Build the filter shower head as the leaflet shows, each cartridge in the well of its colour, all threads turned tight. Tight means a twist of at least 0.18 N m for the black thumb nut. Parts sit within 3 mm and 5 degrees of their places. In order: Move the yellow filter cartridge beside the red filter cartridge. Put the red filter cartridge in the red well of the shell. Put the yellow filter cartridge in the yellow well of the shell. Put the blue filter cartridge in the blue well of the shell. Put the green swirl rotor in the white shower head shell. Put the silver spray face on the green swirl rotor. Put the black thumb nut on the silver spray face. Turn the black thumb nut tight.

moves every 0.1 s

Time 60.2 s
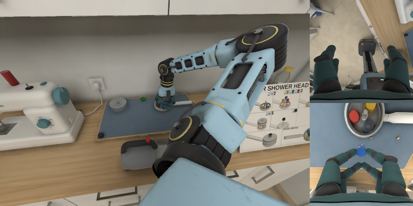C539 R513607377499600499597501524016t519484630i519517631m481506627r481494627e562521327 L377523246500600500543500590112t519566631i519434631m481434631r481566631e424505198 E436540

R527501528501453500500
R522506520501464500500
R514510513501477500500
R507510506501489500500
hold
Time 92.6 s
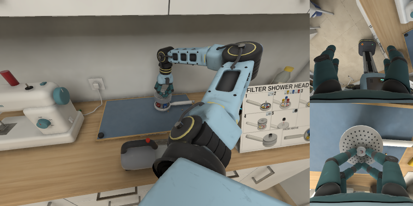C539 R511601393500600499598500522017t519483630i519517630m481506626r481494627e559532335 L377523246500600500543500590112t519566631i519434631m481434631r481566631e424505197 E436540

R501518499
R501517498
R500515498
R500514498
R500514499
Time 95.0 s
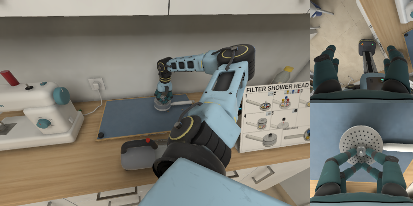C539 R511613394500600500598500522018t519483630i519517630m481507626r481494626e558534337 L377523246500600500543500590112t519566631i519434631m481434631r481566631e424505197 E436540

Rt500496500i500503500m500505500r500495500
hold
Ri500502500m500502500r500498500
R501490499
R500477499t500499500i500502500
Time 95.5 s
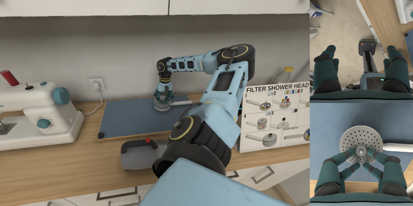C539 R511612394500600500598500522025t519479630i519520630m481511626r481489627e558534337 L377523246500600500543500590112t519566631i519434631m481434631r481566631e424505197 E436540

R491466492t500497501i500504501m500510503r500490503
R476462480t500497501i500505501m500512504r500488504
R459473468499499500500t500497501m500512504r500487504
R447489459499498500500t500498500m500508502
R440503454m500505501r500495501
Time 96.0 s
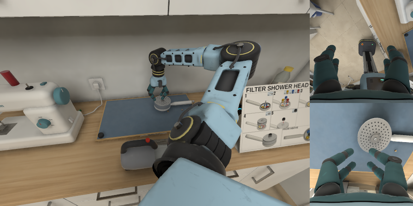C539 R500600385500600500597500522033t519475631i519525631m481523630r481477631e557532337 L377523246500600500543500590112t519566631i519434631m481434631r481566631e424505198 E436540

R436510452500498501500i500501500
R436511451500498501500r500498500
R436512451499498501500
R436511451499498501500
R436511452499498501500e447577522
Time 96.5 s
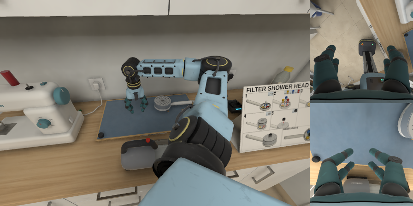C539 R475604367501600500597499525035t519474631i519526631m481525631r481474631e546548347 L377523246500600500543500590112t519566631i519434631m481434631r481566631e424505197 E436540

R436511452
R435511452500498501500
R436511451e430546499
R437510451500498501500e431527495
R445508457501498501500e441512494
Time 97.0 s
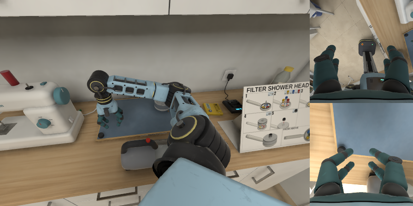C539 R445610345500600499596500527035t519474631i519526631m481525631r481474631e519573349 L377523246500600500543500590112t519566631i519434631m481434631r481566631e425505197 E436540

R458506467
R474504479
R487503489e485500497
R496501495e494496500
Re499494502
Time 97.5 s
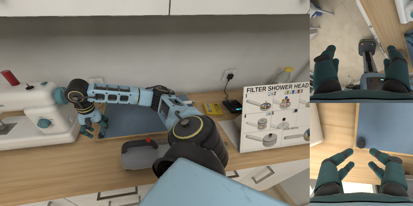C539 R432612336500600500596500529035t519474631i519526631m481525631r481474631e506574348 L378523246500600500543500590112t519566631i519434631m481434631r481566631e425504197 E436540

hold
R500499499
hold
hold
R501500498500499500500
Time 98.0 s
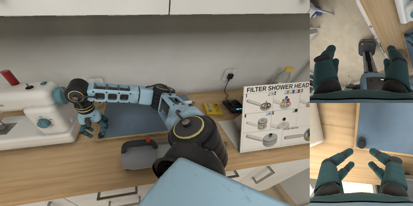C539 R432612336500600500596500529035t519474631i519526631m481525631r481474631e506573348 L378523246500600500543500590112t519566631i519434631m481434631r481566631e425505198 E436540

hold
hold
R501501499
R501510500
R502520501500500499500
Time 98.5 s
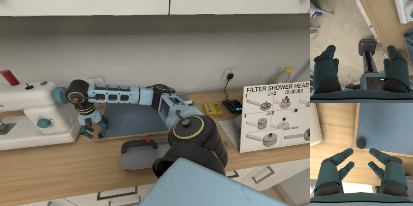C539 R432614336500600500596500530035t519474631i519526631m481525631r481474631e507573348 L378523246500600500543500590112t519566631i519434631m481434631r481566631e425505198 E436540

R502526501
R502525500
R501521499
R501517499t500505500i500494500m500495500r500505500
R501511499t500502500i500498500m500499500r500502500
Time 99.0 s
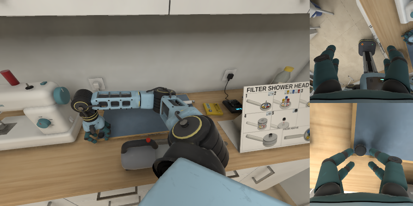C539 R433623336501600500595499530034t519475631i519525631m481525631r481475631e508576347 L378523246500600500543500590112t519566631i519434631m481434631r481566631e425505198 E436540

Rt500506499i500491498m500491498r500509498
Rt500504500i500495500m500496500r500504500
Rr500504500
Rt500498501i500502501m500498501r500503501
Rm500497501r500503501
Rm500496501r500504501
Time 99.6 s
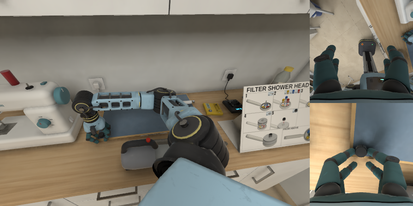C539 R433625336501600500595500530026t519479631i519521631m481519631r481482631e508577347 L378523246500600500543500590112t519566631i519434631m481434631r481566631e425505198 E436540

Rt500505499i500493499m500496499r500504499
Rt500512497i500483495m500488495r500512495
Rt500505500i500495500m500499500r500501500
Rt500503499i500495498m500496499r500504499
Rt500508497i500486495m500491497r500509497
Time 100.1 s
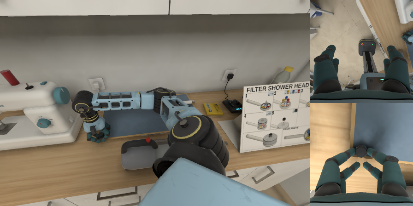C539 R433625336501600500595500530023t519480631i519519631m481512630r481488630e508577347 L378523246500600500543500590112t519566631i519434631m481434631r481566631e425505198 E436540

Rt500514494i500477490m500482491r500518491
R501497499
R501484499t500515494i500476489m500486493r500514493
R502469500t500514495
R511454506500495500500
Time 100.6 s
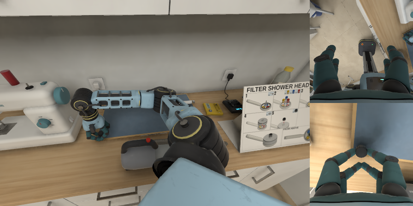C539 R433620336500600500596500530020t519482630i519518631m481506627r481495628e508575348 L378523246500600500543500590112t519566631i519434631m481434631r481566631e425505198 E436540

R523450515500489500500
R540461528500480500500
R553478538500473500500
R562491544500468499500
R565496546500467499500
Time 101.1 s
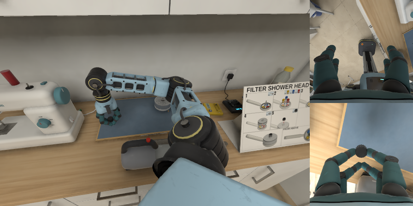C539 R449606349500600500583500556020t519482630i519518631m481506628r481495628e525565351 L378523246500600500543500590112t519566631i519434631m481434631r481566631e425505198 E436540

R565496546500467499500
R565497546500467499500
R564496546501467500500
R564496546501466500500
R564496546501466500500
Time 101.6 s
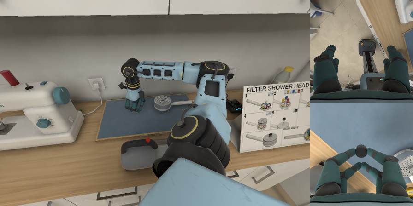C539 R477605369500600500546500589020t519482630i519518631m481506628r481495628e550547345 L377523246500600500543500590112t519566631i519434631m481434631r481566631e425505198 E436540

R564496546501466499500e528475480
R564498546501467499500
R564499545500467499500
R563499545500467500500
R561499542501468500500
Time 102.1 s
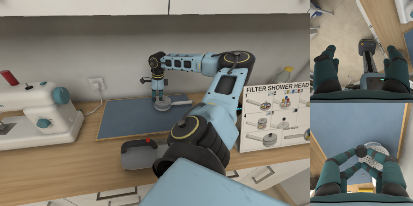C539 R504605390500600499499501600020t519482630i519518631m481506628r481495628e559538338 L377523246500600500543500590112t519566631i519434631m481434631r481566631e424505198 E436540

R550500535501474500500
R537500525501481499500
R520500514501488499500
R509500506
hold
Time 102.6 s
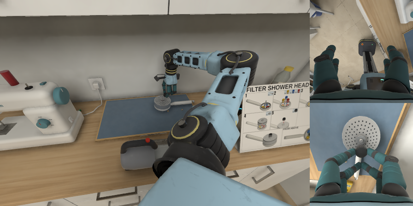C539 R519605401500600500471500596020t519482630i519518631m481506628r481495628e560538336 L377523246500600500543500590112t519566631i519434631m481434631r481566631e424505198 E436540

R501499499
hold
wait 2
R495499497
R489498495
R487499493
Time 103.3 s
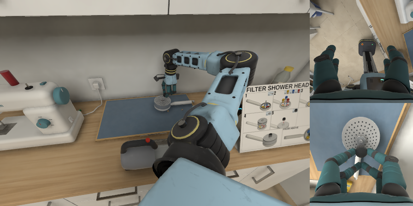C539 R518605400500600500471500596020t519482630i519518631m481506628r481495628e560538337 L377523246500600500543500590112t519566631i519434631m481434631r481566631e424505198 E436540

R489501494
R493502496
R496503497
R499504498
R500504498
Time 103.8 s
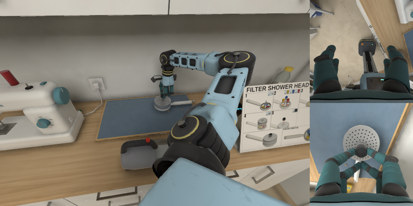C539 R515606399500600501471499596020t519482630i519518631m481506628r481495628e560538338 L377523246500600500543500590112t519566631i519434631m481434631r481566631e424505198 E436540

R500505498
R500505498
R501505498
R501503499
hold
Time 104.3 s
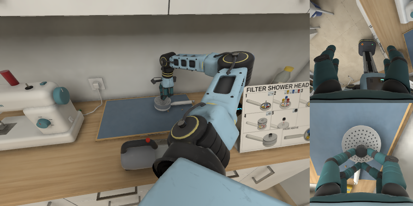C539 R515608399500600500471500596020t519482630i519518631m481506628r481495628e559539338 L377523246500600500543500590112t519566631i519434631m481434631r481566631e424505198 E436540

hold
R501500495500524500500i500475489m500486493
R500502491499548500500i500475488r500515492e502498498
R499503488499567500500e502497498
R497503488499572500500e502497498
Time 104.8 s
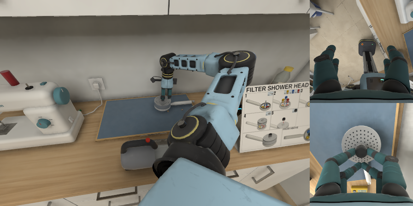C539 R514609397500600500514500599020t519482630i519518631m481506628r481495628e560538337 L377523246500600500543500590112t519566631i519434631m481434631r481566631e424505198 E436540

R495503489499574500500e500496499
R493503490499574500500e499495499
R491503492499574500500e497497501
R489503494499573500500e495499503
R488503497499573500500t500515495m500485492e494501505
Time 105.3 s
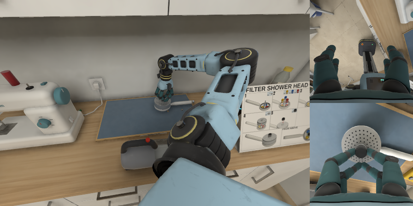C539 R512609394500600500595500532020t519481630i519518630m481506628r481495628e560536337 L377524246500600500543500590112t519566631i519434631m481434631r481566631e424505198 E436540

R488503500499573500500e493502506
R489503502499574500500e492503507
R490503504499574500500e491503507
R491503507499574500500e491505507
R493503509500573500500e491507508
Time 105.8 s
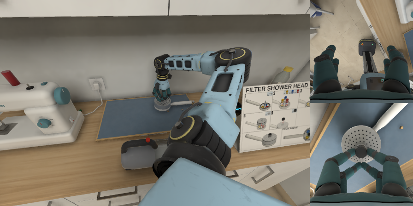C539 R507609395500600500572500431020t519482630i519518630m481506628r481495628e557537340 L377524246500600500543500590112t519566631i519434631m481434631r481566631e424505198 E436540

R495503510500573500500
R498503511500573500500
R501503511500574501500
R503503511500574501500
R506503510500573501500
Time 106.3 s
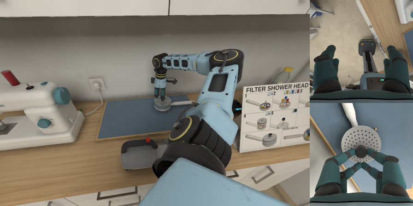C539 R506609400500600501471501404020t519482630i519518630m481506628r481495628e554538342 L377524246500600500543500590112t519566631i519434631m481434631r481566631e425505198 E436540

R508503509500573500500
R510503507500573500500
R511503505500574500500
R513503502500574501500e502497498
R513503500500574500500
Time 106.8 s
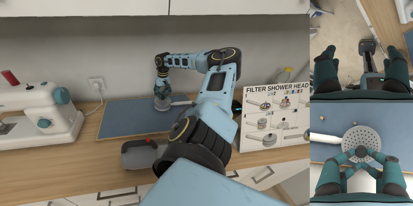C539 R509609403500600500402500482020t519482630i519518630m481506628r481495628e553537342 L377524246500600500543500590112t519566631i519434631m481434631r481566631e425505198 E436540

R513503497500573500500
R512503495500569500500t500511496i500480492m500489494r500511494
R509503495501549500500t500504499i500493498m500496498r500504498
R505502496500526500500t500499500i500501500m500501500r500499500
Rt500496500i500503500m500503500r500497500
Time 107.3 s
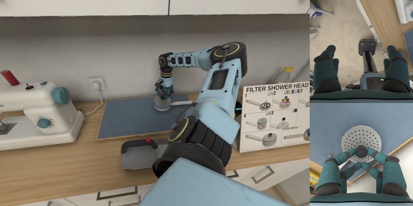C539 R513609402500600500422500563022t519481630i519520631m481506628r481494628e554533340 L377523246500600500543500590112t519566631i519434631m481434631r481566631e424505198 E436540

Rt500494500i500504500m500505500r500495500
R501501499t500493500i500506500m500513501r500487501
Rt500497500m500514502r500486502
Rt500500501i500501501r500488503
R500498498501496500500m500507502r500493502
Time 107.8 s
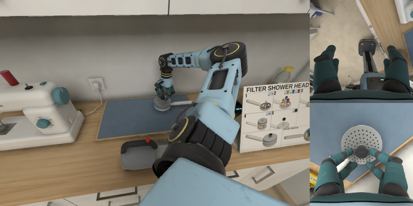C539 R513610401500600500423500564034t519475630i519526631m481520630r481480630e554533340 L377523246500600500543500590112t519566631i519434631m481434631r481566631e424505197 E436540

R497498501501476500500r500496501
R493498503500452500500i500499500m500503501
R490497503500435500500
R489497501500429500500r500499500
R489495498501427500500
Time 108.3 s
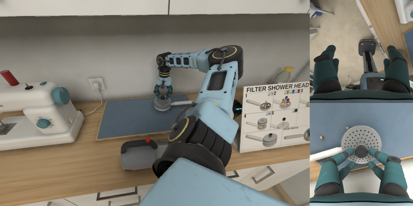C539 R511609402500600500401500514032t519476631i519524631m481524631r481477631e553536341 L377523246500600500543500590112t519566631i519434631m481434631r481566631e424505197 E436540

R489496495501427500500e500510503
R491497493501427500500
R492498491500427500500
R494499490500427500500
R495499488500427500500
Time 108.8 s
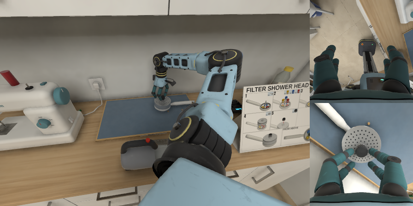C539 R506609400500600500451500413032t519476631i519524631m481524631r481476631e553538341 L377523246500600500543500590112t519566631i519434631m481434631r481566631e424505197 E436540

R498499487500428500500
R501499486500427500500
R504499487500427500500
R506499489500427501500e508498494
R507499490500427501500e509500494
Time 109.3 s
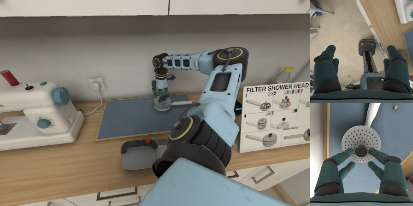C539 R506609395500600500555500416032t519476631i519524631m481524631r481476631e556536339 L377523246500600500543500590112t519566631i519434631m481434631r481566631e424505197 E436540

R509499491500427500500
R511499493501427500500
R512499495500427500500
R513499499500428500500
R512499501500427500500
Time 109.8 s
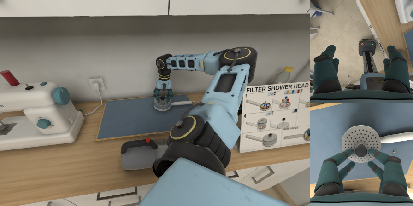C539 R511609393500600500600500510032t519476631i519524631m481524631r481476631e559536337 L377524246500600500543500590112t519566631i519434631m481434631r481566631e424505197 E436540

R511499504500427500500
R510499505500427500500e502508501
R508499507500427500500
R506499508500431500500
R504499506501451500500
